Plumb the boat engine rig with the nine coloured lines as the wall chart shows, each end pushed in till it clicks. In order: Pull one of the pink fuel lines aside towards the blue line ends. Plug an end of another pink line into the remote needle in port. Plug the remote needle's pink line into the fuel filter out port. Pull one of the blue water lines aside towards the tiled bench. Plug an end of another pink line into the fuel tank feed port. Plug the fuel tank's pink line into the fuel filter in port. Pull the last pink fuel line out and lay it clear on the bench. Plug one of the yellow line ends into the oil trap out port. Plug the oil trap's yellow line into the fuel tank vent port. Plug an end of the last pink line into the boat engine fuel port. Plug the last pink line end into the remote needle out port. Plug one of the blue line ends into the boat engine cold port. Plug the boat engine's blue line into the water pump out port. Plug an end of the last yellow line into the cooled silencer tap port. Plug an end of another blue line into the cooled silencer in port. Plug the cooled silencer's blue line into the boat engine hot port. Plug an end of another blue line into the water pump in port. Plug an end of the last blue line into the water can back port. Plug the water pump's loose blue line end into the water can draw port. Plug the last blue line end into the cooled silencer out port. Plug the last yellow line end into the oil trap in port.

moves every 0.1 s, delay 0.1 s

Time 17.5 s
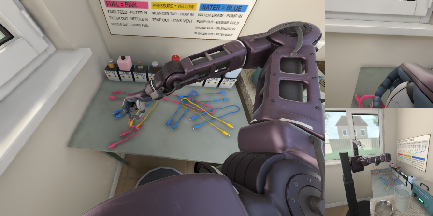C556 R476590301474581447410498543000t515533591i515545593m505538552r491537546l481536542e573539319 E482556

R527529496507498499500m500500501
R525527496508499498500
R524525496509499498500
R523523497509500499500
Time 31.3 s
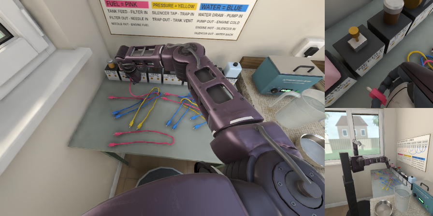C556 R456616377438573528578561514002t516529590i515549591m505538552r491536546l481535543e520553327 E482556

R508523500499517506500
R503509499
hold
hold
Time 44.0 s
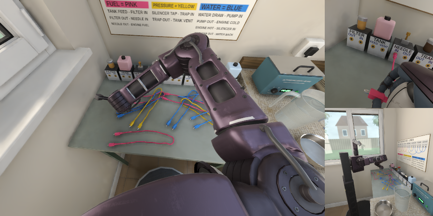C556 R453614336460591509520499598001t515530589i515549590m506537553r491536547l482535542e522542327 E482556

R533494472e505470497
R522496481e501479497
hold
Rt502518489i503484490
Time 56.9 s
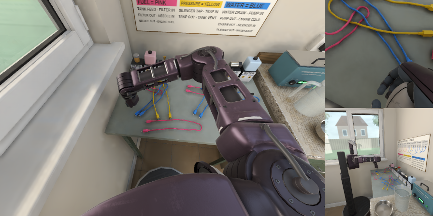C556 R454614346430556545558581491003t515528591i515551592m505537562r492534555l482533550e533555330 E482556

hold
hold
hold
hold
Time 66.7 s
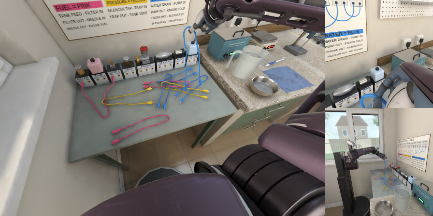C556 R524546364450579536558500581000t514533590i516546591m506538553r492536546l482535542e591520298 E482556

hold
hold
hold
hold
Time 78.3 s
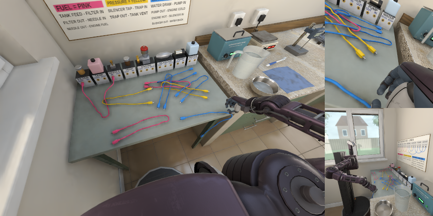C556 R580626333476597500499500600003t515528591i515551592m505537562r491534556l482532550e613556254 E482556

R494516500
R497513500
R499508500
R499503499499500499500
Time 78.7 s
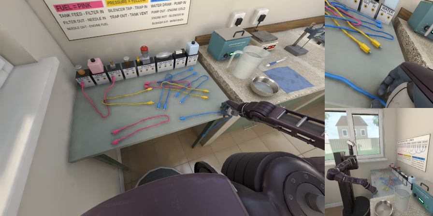C556 R578631333475597502504499600003t515528591i515551592m505537562r491534556l482532550e613558255 E482556

hold
hold
Ri500500501
R499502500500500500500t500505501i501496501
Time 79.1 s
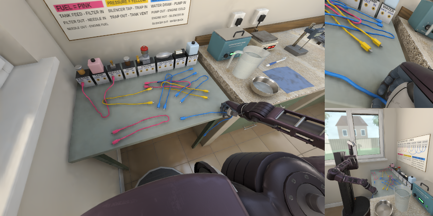C556 R578632333476597501504500600002t515529590i515551591m505537562r491534556l482532550e613558256 E482556

hold
Ri500495500
R500503500t500503500i500495500
hold
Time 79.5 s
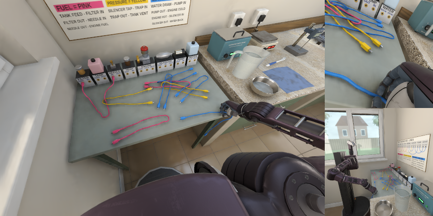C556 R578632333476597502504499600000t515532590i516547592m505537562r491534556l482532550e613558256 E482556

Rt500498500
Rt501507496i502491495m500500499r500500499l501501499
Rt502516490i503484489m500500497r500500497l501501498
Rt503522484i504480483
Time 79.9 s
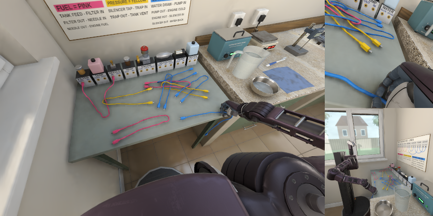C556 R578632333476597502504499600000t516532590i517545592m505537562r491534555l482533549e613558256 E482556

Rt503522485m500500497r500500498l500500498
Rt503521485i504480484m500500497r500500498l500500498
Rr500500498
Rm500500497r500500498l501500498
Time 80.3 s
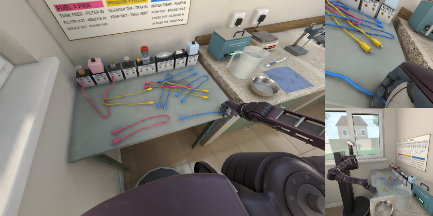C556 R578632333476597502504499600000t515532589i516545591m505537558r492534552l482533547e613558256 E482556

Rr500500498
Rm500500498r500500498l500501498
Rm500500498r500501498
R500500499r500501498l500501498
R500496499m500501498
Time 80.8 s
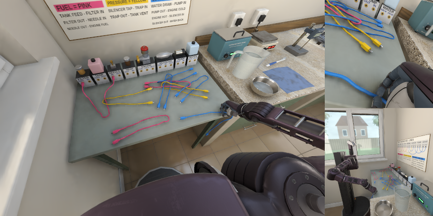C556 R578632333476597502504499600000t515533590i516545591m505537554r492534549l482534544e613558256 E482556

R500490499r500501499l500501499
R499482500t503520487i505481486
R498476500t502516491i503485490r500501499l500501499
R498471500t501511494i502489493m500501499r500501499e501496488
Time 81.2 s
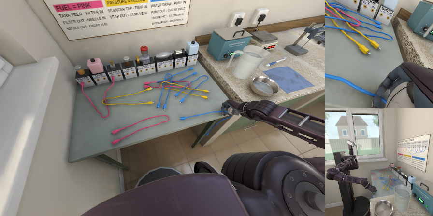C556 R578627333476597501504500600000t515533590i516545592m505538553r492535548l482535543e613556253 E482556

R499475500
R499486500
Rt501513492i502487491m500499501
Rt501516490i502485489
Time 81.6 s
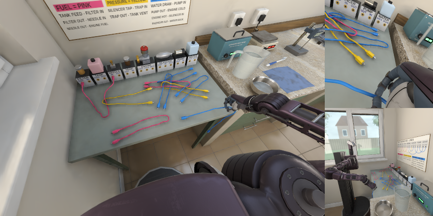C556 R578619333476597501504500600000t515532590i517545592m505539552r492536547l482536542e613555251 E482556

Rt502518489i503483488l500499501
Rt503519487i504481486
Rt503521485i505480484
Rt503522484i505479483
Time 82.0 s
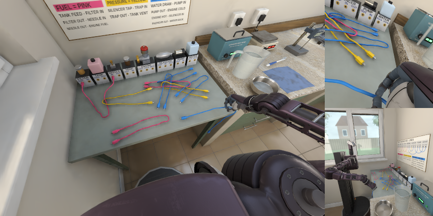C556 R578619333476597501504500600000t515533590i516545592m505538553r492536547l481535543e613555251 E482556

R498500501
hold
hold
R499499500
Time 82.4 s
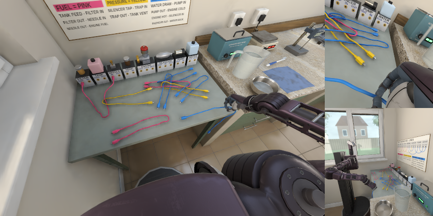C556 R578619333476597501504500600000t515533590i516545592m505538553r492536547l481535543e613555251 E482556

hold
R499496500500501500500
R496476500500504502500
R492454500500506504500i505479482
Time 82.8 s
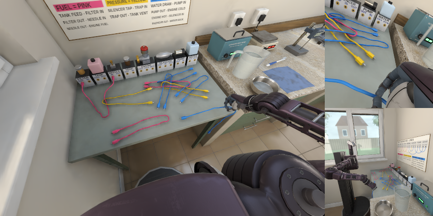C556 R577618333476597501505500600000t515533590i516545592m505538553r492536547l481535543e613555250 E482556

R490441499500508505500e500498488
R490439499501508505500e499502493
R491440500503507506500e499502496
R492443500505506506500e499502498
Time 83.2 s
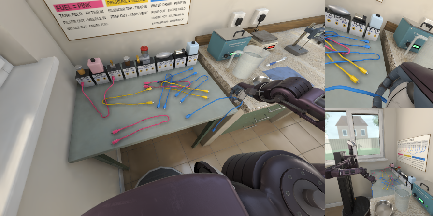C556 R575598333470595505514500599000t515533590i516545592m505538553r492536547l481535543e613555247 E482556

R492445500507504506500e500502497
R493446500509503506500e500503498
R493448500511501506500e500503498
R493450500513499506500e499504500
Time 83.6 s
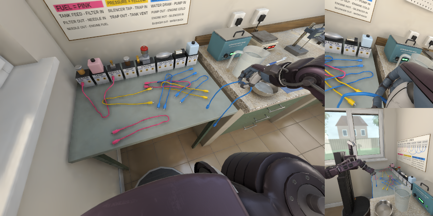C556 R571573333463591517521490597000t515533590i516545592m505538553r492536547l481535543e613556246 E482556

R493451500514498506500e500505499
R494452500514498506500e500506502
R494451500514498506500e500504506
R494450500514497506500e500502509
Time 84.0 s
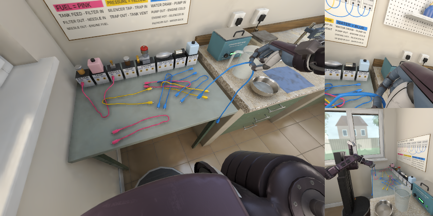C556 R569555334456584531521476595000t515533590i516545592m505538553r492536547l481535543e613557246 E482556

R493451500514497505500e500499512
R494455500513497505500e500498512
R495471500509498504500
R497488500
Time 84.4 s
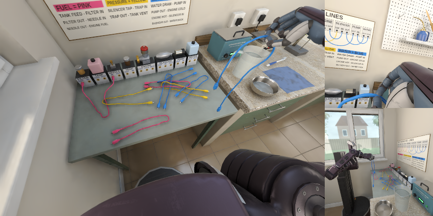C556 R567534334448573545520459589000t515533590i516545592m505538553r492536547l481535543e613557251 E482556

hold
hold
hold
hold
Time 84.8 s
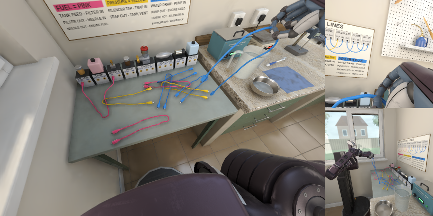C556 R567533334447571546520458588000t515533590i516545592m505538553r492536547l481535543e613557251 E482556

hold
hold
hold
hold
